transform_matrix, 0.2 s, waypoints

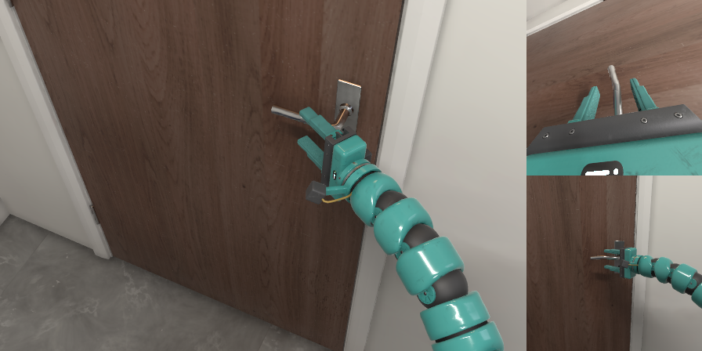R 982 -113 1023, 97 24 -6, 7 -6 100, 55. Camera 300 185 1881, 57 -18 -80, -34 -94 -3
matrix: -0.234 0.074 0.969 0.982 0.969 -0.060 0.239 -0.113 0.076 0.995 -0.058 1.023; gripper: 0.055

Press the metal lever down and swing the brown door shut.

matrix: -0.237 0.068 0.969 0.941 0.969 -0.061 0.241 -0.113 0.076 0.996 -0.052 1.027; gripper: 0.070
